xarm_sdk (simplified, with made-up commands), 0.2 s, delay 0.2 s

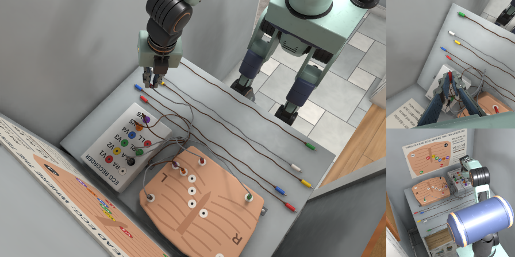R 564 -206 188, 14 -28 -95, -69 66 -30, 10. Base. Camera 800 171 828, -28 -28 -92, -61 79 -5
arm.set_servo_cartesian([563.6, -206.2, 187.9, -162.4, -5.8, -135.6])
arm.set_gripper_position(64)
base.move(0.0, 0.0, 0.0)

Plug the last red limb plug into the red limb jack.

arm.set_servo_cartesian([615.1, -175.9, 185.8, -164.9, 9.4, -145.4])
arm.set_gripper_position(2)
base.move(0.1, 0.1, 0.0)
